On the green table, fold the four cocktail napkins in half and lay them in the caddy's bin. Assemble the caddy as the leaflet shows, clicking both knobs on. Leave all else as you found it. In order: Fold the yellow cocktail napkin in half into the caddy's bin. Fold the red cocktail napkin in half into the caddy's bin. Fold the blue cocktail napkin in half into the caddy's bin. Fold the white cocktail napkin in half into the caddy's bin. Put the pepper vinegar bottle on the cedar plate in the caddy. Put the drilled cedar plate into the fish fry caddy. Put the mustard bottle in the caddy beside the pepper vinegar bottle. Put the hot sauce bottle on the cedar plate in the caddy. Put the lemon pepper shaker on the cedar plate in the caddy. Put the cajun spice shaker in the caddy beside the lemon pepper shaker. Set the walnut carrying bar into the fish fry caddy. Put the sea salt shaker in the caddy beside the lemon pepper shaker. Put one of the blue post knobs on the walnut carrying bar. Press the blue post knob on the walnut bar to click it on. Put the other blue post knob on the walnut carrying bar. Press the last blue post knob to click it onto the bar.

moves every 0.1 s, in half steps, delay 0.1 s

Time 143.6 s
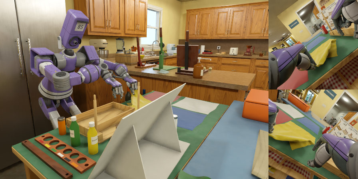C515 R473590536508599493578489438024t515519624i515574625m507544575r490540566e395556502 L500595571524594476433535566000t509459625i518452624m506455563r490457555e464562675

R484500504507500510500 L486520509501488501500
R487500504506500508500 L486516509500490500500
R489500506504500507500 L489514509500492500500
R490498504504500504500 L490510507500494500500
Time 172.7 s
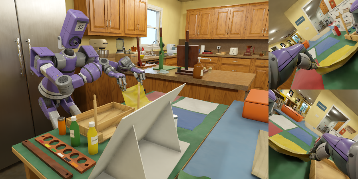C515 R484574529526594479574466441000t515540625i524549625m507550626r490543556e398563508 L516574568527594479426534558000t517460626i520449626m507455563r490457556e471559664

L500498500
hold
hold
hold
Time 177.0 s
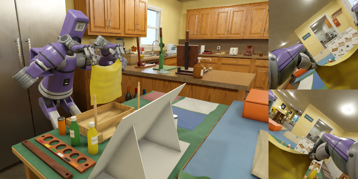C515 R446527475545582465564443449000t515540625i524549625m507550626r490543556e351547480 L478527516544583465435556551000t517460626i520449626m507455563r490457556e473542598

R452506458 L453504459e478478456
R459504465 L457506466501500501500e486468472
R467506471501498501500 L463506472e490464482
R474506478 L473506479e491472486
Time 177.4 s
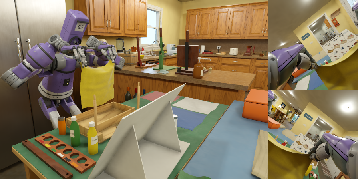C515 R436528467544583466565444448000t515540625i524549625m507550626r490543556e340547480 L468528508544583466435555552000t517460626i520449626m507455563r490457556e469537591

R480508483501500501500 L480508483501500501500e494478492
R486508489 L486510489e494486492
R490510493500500503500 L491510494500500503500e499490499
R494518497 L496518496e500498500
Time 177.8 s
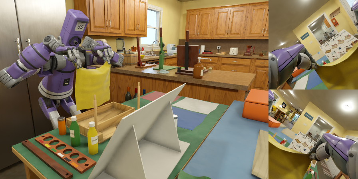C515 R432529464544584467566445448000t515540625i524549625m507550626r490543556e335547480 L464529505543584467434555552000t517460626i520449626m507455563r490457556e468534589

R497524497 L497524497e504496507
R497532497501500501500 L497532497501500501500
R497532497 L496532499
R499534499 L496534499
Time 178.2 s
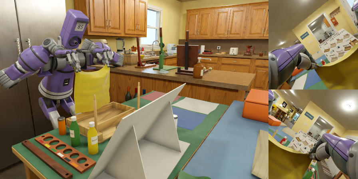C515 R432535464542584467567446448000t515540625i524549625m507550626r490543556e332549481 L464535504542585467433553552000t517460626i520449626m507455563r490457556e469535590

R499530499 L499532499
R499520499501500501500 L500520500
R500508500
L500500500
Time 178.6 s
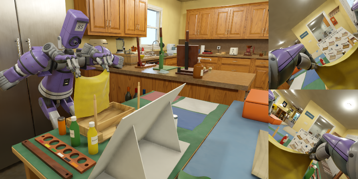C515 R431540463542585467567447448000t515540625i524549625m507550626r490543556e330550481 L463540504542585467433553552000t517460626i520449626m507455563r490457556e469538591

hold
hold
hold
hold
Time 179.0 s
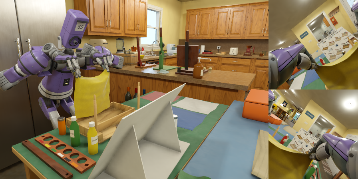C515 R431540463542585468567447448000t515540625i524549625m507550626r490543556e330550481 L463540504542585467433553552000t517460626i520449626m507455563r490457556e469538591

hold
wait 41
R501512499 L503512500
R503524497 L506524497501500501500
R506532494 L507532496
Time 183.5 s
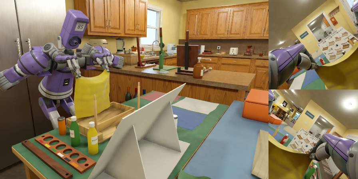C515 R431542463542585467567447448000t515540625i524549625m507550626r490543556e329551482 L463541504542585467433553552000t517460626i520449626m507455563r490457556e469539591

R507530496 L506532494
R510524493 L508526491
R513520490 L513520490
R520512483501500501500 L520512486501500501500
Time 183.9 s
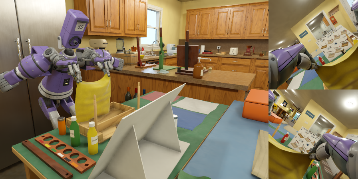C515 R433547462542585468567447448000t515540625i524549625m507550626r490543556e329554482 L465547503541585468433553552000t517460626i520449626m507455563r490457556e469542591

R524508481 L527508481e500496500
R525506480501500501500 L527506479500500503500
R523508483 L523508483500500503500
R523512483501500501500 L520514483501500501500
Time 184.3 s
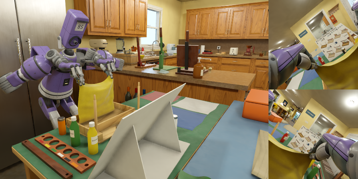C515 R438549458541586469567448447000t515540625i524549625m507550626r490543556e335555482 L470549499540586468432551553000t517460626i520449626m507455563r490457555e469542591

R521516484 L521516484
R521520484 L521520484501500501500
R517520486500500503500 L517520486
R510514490 L510514490
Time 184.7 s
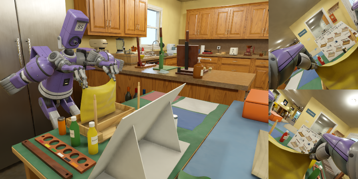C515 R442552455540586469568449447000t515540625i524549625m507550626r490543556e338557482 L474553496539587470431550553000t517460626i520449626m507455563r490457555e468544590

R503504497500500500500
R500500500
hold
hold
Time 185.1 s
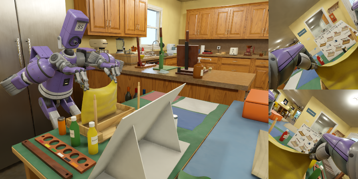C515 R443553454540586469568450447000t515540625i524549625m507550626r490543556e339557482 L475554495539587469432550553000t517460626i520449626m507455563r490457555e468544590

hold
hold
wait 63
R503504497 L504504499
R506510497 L506510497
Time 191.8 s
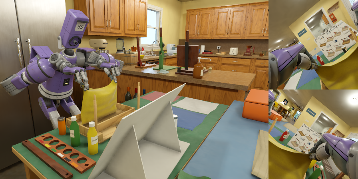C515 R443554454540586469568450447000t515540625i524549625m507550626r490543556e339557482 L475554495539587469432550553000t517460626i520449626m507455563r490457555e468544590

R508514494 L507514496
R508514494 L507512493
R507514493 L508512491
R508514494 L510514493
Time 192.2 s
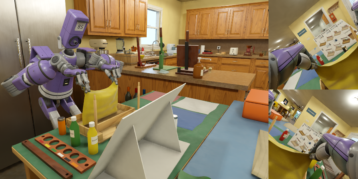C515 R445557453540586469568450447000t515540625i524549625m507550626r490543556e340558482 L477557493539587469432550553000t517460626i520449626m507455563r490457555e468546590

R510516493 L510518493
R511518491 L510518493
R513520490 L511520491e500504500
R513522490e507504501 L513522490e500504500
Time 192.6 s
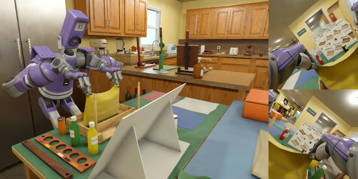C515 R447560451540586469568450447000t515540625i524549625m507550626r490543556e341560483 L479560492539587470431550553000t517460626i520449626m507455563r490457555e468547590

R513524490 L515524490e499508499
R514526489 L517526489e497512500
R518530487 L517528486e496512499
R521530484 L518530484e494512497
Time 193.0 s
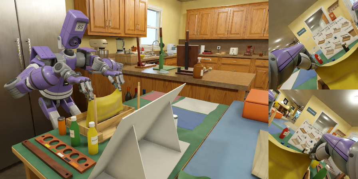C515 R450566449540586469568450447000t515540625i524549625m507550626r490543556e343562483 L482566489539587469432550553000t517460626i520449626m507455563r490457555e467549590

R520534483 L520534486e494514494
R518534484 L520534486e494514494
R513534490 L513534490e494514497
R507534496 L506534494
